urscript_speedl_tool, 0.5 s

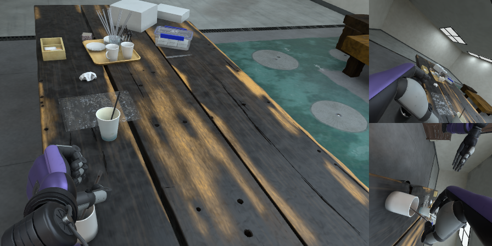R -182 637 573, 45 52 72, -85 0 53, 18, tips 29 51 195, 29 114 198, 11 76 129, -17 70 116, -37 69 104. L -676 499 747, 85 31 42, 43 5 -90, 168, tips 26 18 216, 37 -182 218, 7 -183 219, -22 -184 213, -49 -181 180. Camera 803, 6 59 81, 99 -11 0

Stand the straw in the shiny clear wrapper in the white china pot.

speedl(in_tool([-0.055, 0.000, -0.142, 0.00, 0.00, 0.00]), a=5) # right
rq_move(229) # right
set_thumb([0.000, 0.000, 0.000]) # right
set_index([0.000, 0.000, 0.000]) # right
set_middle([0.000, 0.000, 0.000]) # right
set_ring([0.000, 0.000, 0.000]) # right
set_little([0.000, 0.000, 0.000]) # right
speedl(in_tool([0.000, 0.000, 0.000, 0.00, 0.00, 0.00]), a=5) # left
rq_move(0) # left
set_thumb([0.000, 0.000, 0.000]) # left
set_index([0.000, 0.000, 0.000]) # left
set_middle([0.000, 0.000, 0.000]) # left
set_ring([0.000, 0.000, 0.000]) # left
set_little([0.000, 0.000, 0.000]) # left
